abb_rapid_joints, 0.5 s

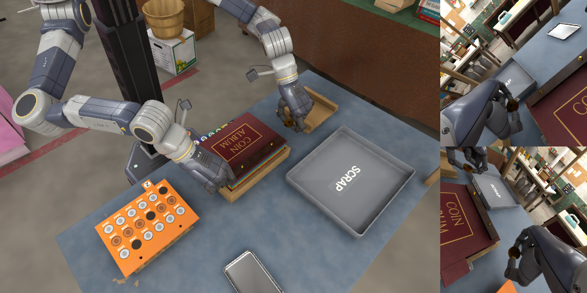R joints 37 73 -73 70 70 -62 -4, 638 -169 125, 0 0 -100, 85 53 1, 12, tips 17 28 106, 18 65 108, 7 44 65, -10 42 58, -21 41 52. L joints 26 65 -63 76 38 -76 31, 637 125 122, -1 1 -100, -99 12 1, 12, tips 17 -28 107, 18 -65 107, 6 -45 62, -10 -43 56, -22 -42 51. Torso joints 571. Base. Camera 926 -382 727, -48 40 -79, 66 75 -2
T_ROB_R: MoveAbsJ [37.4,72.9,-73.0,70.2,70.3,-62.0,-4.0], vmax, fine, tool0;
T_ROB_R: g_MoveTo 11.8;
T_ROB_R: Set_thumb [17.3,27.5,106.4];
T_ROB_R: Set_index [17.7,64.7,108.3];
T_ROB_R: Set_middle [6.6,43.9,65.2];
T_ROB_R: Set_ring [-9.9,42.1,58.1];
T_ROB_R: Set_little [-21.3,41.0,52.3];
T_ROB_L: MoveAbsJ [25.9,64.5,-63.0,75.8,37.9,-75.5,31.2], vmax, fine, tool0;
T_ROB_L: g_MoveTo 11.7;
T_ROB_L: Set_thumb [17.5,-28.0,106.6];
T_ROB_L: Set_index [17.6,-64.5,107.5];
T_ROB_L: Set_middle [6.2,-44.8,62.5];
T_ROB_L: Set_ring [-10.5,-42.6,55.6];
T_ROB_L: Set_little [-22.1,-41.6,50.7];
Set_torso [570.9];
Set_base [0.0,0.0,0.0];

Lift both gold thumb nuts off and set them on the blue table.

T_ROB_R: MoveAbsJ [38.9,71.2,-76.1,72.3,63.9,-59.3,5.7], vmax, fine, tool0;
T_ROB_R: g_MoveTo 0.0;
T_ROB_R: Set_thumb [17.1,29.2,105.1];
T_ROB_R: Set_index [18.7,59.0,106.1];
T_ROB_R: Set_middle [6.6,44.4,64.8];
T_ROB_R: Set_ring [-10.0,42.2,58.2];
T_ROB_R: Set_little [-21.5,41.7,51.6];
T_ROB_L: MoveAbsJ [33.8,62.6,-61.6,71.3,55.0,-67.5,-2.3], vmax, fine, tool0;
T_ROB_L: g_MoveTo 0.0;
T_ROB_L: Set_thumb [17.3,-33.4,103.8];
T_ROB_L: Set_index [18.8,-56.5,104.0];
T_ROB_L: Set_ring [-10.7,-42.8,55.3];
T_ROB_L: Set_little [-21.5,-41.7,51.4];
